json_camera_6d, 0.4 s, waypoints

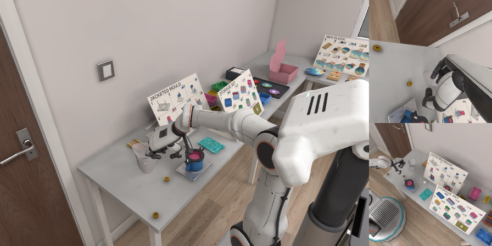R -81 153 1109, 10 60 80, -100 5 9, 20, tips 24 38 155, 24 96 156, 9 62 106, -14 57 94, -30 56 84. Base. Camera 879, 1 -83 -56
{"arm": {"position": [-0.081, 0.153, 1.109], "rotation": [-0.013, 0.802, -0.597, -0.995, 0.047, 0.085], "gripper": 0.020, "thumb": [0.024, 0.038, 0.155], "index": [0.024, 0.096, 0.156], "middle": [0.009, 0.062, 0.106], "ring": [-0.014, 0.057, 0.094], "little": [-0.030, 0.056, 0.084]}, "base": [0.000, 0.000, 0.000]}

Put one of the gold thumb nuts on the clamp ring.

{"arm": {"position": [-0.085, 0.267, 1.180], "rotation": [0.094, 0.808, -0.581, -0.994, 0.048, -0.093], "gripper": 0.020, "thumb": [0.023, 0.037, 0.155], "index": [0.024, 0.096, 0.156], "middle": [0.009, 0.062, 0.106], "ring": [-0.014, 0.057, 0.094], "little": [-0.030, 0.056, 0.084]}, "base": [0.000, 0.000, 0.000]}
